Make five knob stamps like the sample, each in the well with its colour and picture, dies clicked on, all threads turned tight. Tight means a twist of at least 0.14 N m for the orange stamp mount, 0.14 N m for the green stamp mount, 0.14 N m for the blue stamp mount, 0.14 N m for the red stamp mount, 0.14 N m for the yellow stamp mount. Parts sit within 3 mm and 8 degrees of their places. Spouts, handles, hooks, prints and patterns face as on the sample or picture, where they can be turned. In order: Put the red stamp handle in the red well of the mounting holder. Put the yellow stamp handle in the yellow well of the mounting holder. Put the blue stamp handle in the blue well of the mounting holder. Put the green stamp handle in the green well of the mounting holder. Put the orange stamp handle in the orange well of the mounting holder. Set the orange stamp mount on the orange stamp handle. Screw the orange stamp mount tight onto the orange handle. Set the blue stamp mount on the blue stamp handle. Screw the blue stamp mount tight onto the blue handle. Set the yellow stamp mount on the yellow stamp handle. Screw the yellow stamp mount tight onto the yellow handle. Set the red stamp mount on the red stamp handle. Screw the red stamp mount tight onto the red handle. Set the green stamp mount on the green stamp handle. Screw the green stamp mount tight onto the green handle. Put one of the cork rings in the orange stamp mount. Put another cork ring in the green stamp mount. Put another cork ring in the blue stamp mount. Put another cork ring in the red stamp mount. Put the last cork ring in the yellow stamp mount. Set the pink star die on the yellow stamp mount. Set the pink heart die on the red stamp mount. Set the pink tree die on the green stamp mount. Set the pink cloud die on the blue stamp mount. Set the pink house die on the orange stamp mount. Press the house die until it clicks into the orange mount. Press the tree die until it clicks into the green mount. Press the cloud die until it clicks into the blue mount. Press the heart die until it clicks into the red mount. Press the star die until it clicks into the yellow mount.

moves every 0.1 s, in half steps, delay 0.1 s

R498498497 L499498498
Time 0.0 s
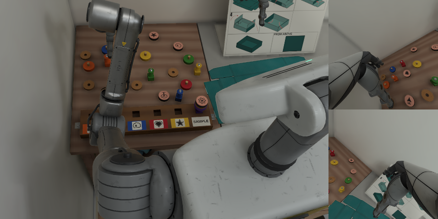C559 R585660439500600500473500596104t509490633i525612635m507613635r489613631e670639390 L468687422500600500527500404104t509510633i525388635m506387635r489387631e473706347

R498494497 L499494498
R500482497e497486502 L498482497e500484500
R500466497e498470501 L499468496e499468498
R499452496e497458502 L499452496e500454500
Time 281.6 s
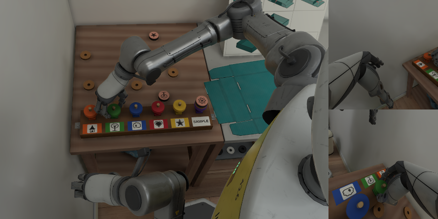C559 R474720375501600500415501448037t514524634i527577636m507577635r489543565e574651417 L475700307497594535600502504104t509510633i525388635m506387635r489387631e518707223

R501498494501614504500t502527492i497486497m500487496r500501497
R501498494502614503500t502526493i497487497m500488496
R499498496503614500500t501523494i497489497m500490497r500501498
R500498497503616500500t501520495i497491498m499489497
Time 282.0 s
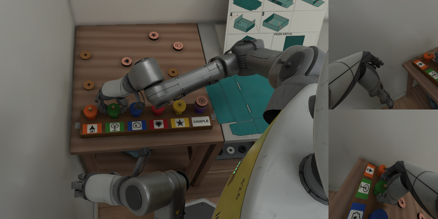C559 R474720374500600499403500523037t514524634i527576635m507579636r489545561e583676401 L475700307497594535600502504104t509510633i525388635m506387635r489387631e518707223

R500500500504616499500t501518496i498494499r500502499
R501500502503610498500t501519496m499486496
R504500502503584498500t501518495m499484495
R508500501503554498500t500518496
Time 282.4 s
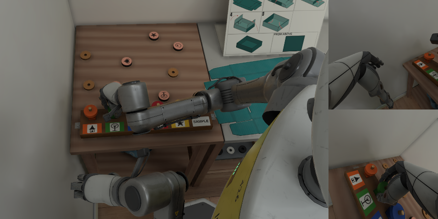C559 R473720374499600498447501585034t515527634i526573635m508581636r489547560e571694377 L475700306497594535600502504104t509510633i525388635m506387635r489387631e518707223

R511500501503526498500t500514496m499487496e477506480
Rt499512497i499496499m498488496
Rt499511497
R508500501t500513497m498483495
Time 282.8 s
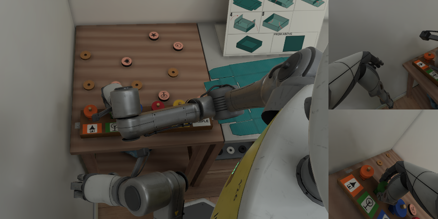C559 R473720374499600500461500592034t515528634i526574635m508582636r489547560e566697371 L475700306497594535600502504104t509510633i525388635m506387635r489387631e518707223

Rt500512498m498485496
Rt500504499i499498500m499494499
R508498501t500499500i500501500m500501500
hold
R508498501m500501500
R506496501t500499500i499500500
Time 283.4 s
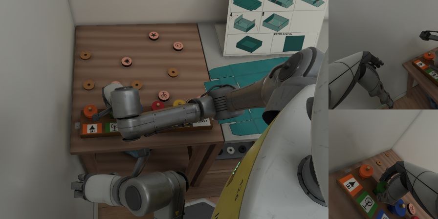C559 R474720374499600500461500592039t515526634i527577636m509584637r489547560e566697370 L475700306497594535600502504104t509510633i525388635m506387635r489387631e519707223

R503494500t500498500i499501500m500502500
R502486499t499493500i499506500m500505499r500499503
R504474499t498490500i499508499m499505499r500499505
R521468501500490500500t499493500i499508499m499502499r500499506
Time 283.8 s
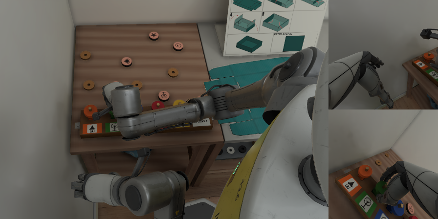C559 R474718374499600500462500592047t514521634i526582636m509588636r489546562e566696371 L475700307497594535600502504104t509510633i525388635m506387635r489387631e518707223

R544470504502478499500i499503500m499499500r500499506
R569480507502470499500i500499500m499497500r500499505e578488540
R580490508500466500500m499497500r500498504e598482547
R558496505500440500500e603460569
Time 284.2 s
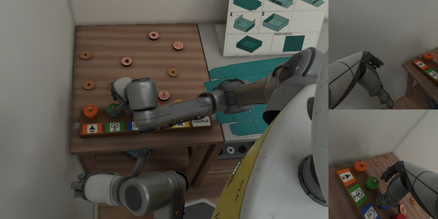C559 R484713376500600501447499585054t513516634i525586635m507587636r489545569e574695376 L475700307497594535600502504104t509510633i525388635m506387635r489387631e518707223

R525498503499412498500
R517504502499420498500r500500501
R524510501498448501500
R523510500498476501500
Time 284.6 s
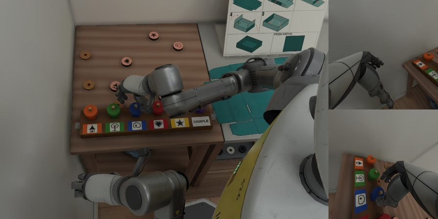C559 R491714377500600501413500549054t513516634i526585635m507586636r489543571e593685390 L475700307497594535600502504104t509510633i525388635m506387635r489387631e518707223

R510502497
R503498498500498500500
hold
R499500498
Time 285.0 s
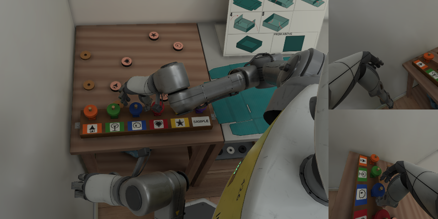C559 R493714377500600501409500542054t513516634i526585635m507586636r489544571e599682393 L475700307497594535600502504104t509510633i525388635m506387635r489387631e518707223

R500512500
R501522502499500498500
R502526499
R500522497
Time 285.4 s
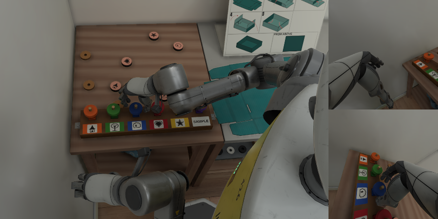C559 R493718377501600500409501542054t513516634i526585635m507586636r489544571e599682392 L475700307497594535600502504104t509510633i525388635m506387635r489387631e518707223

R500512497
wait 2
R502498499t500501500i500499500m500498500
R502498499500502500500t501505500i500495500m500495499
R502498499500504500500t501508500i500492500m500495499
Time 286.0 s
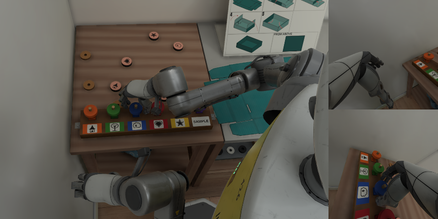C559 R493720377501600500409501542052t513516634i526585635m507585636r489544571e600683391 L475700307497594535600502504104t509510633i525388635m506387635r489387631e518707223

R500498497500504500500t501505500i500496500m500495500
R500498497501506502500t501503500i500496500m500496500
R500498497501512502500t500498500i500501500m500496500
R500500497500538500500t499500500i499500500m501500500e477532465
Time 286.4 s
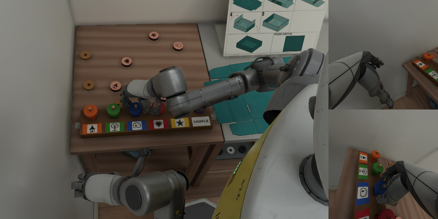C559 R493720377500600500411500545042t514522634i526580635m507579635r489544571e600684390 L475700307497594535600502504104t509510633i525388635m506387635r489387631e518707223

R500500497500564500500t501511498i499495499m500496499r500500498
R499498496500574500500t502523495i499489498m500491497r500500497
R499496496502570499500t502529492i499486497m499487496r500500497
R498498497502554499500t502527493r500500497
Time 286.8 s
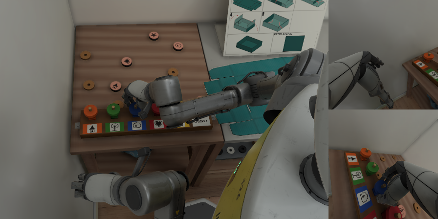C559 R493720377500600499433500574039t514523634i526578635m507578635r489544570e593693379 L475700307497594535600502504104t509510633i525388635m506387635r489387631e518707223

R499498498502538499500t502528492i498487497m499485495r500500497
R502496499502520499500t502527492r500500497
Rt502528492r500500497
Rt502528492r500501497
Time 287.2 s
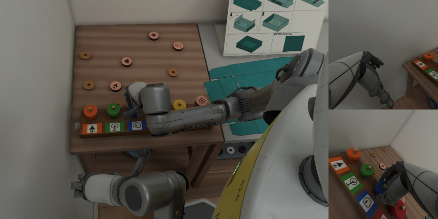C559 R493720377500600499456500590037t514524634i527576635m506578635r489544566e586698370 L475700306497594535600502504104t509510633i525388635m506387635r489387631e518707223

Rt502528492r500501497
R503498500500504500500t502521495i497491498m500489497r500500498
R503496500t500507499i499497500m500496499r500499501
Rt500499500i500501500m500501500
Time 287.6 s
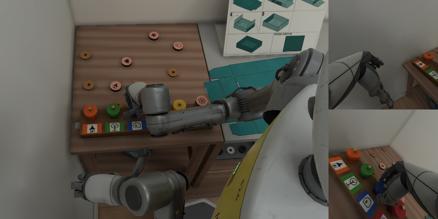C559 R493720377500600500457500590037t514524634i527576635m506578635r489544562e586698370 L475700307497594535600502504104t509510633i525388635m506387635r489387631e518707223

Rr500500502e495498507
R502494499m500501500
Rt500500499i500501500m500501500
R500494497t500498500i500502500m500503500
